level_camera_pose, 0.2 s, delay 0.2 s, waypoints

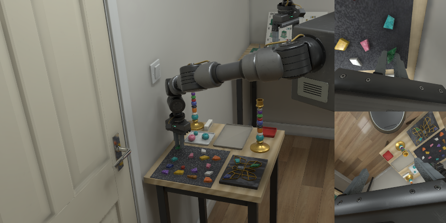R 433 505 1649, 0 100 0, -78 0 -63, 110. L -32 945 1662, -1 100 0, -77 -1 64, 17. Camera 989, -4 42 91, 100 9 0
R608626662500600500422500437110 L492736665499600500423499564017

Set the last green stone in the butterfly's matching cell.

L509733651500600500454500589011
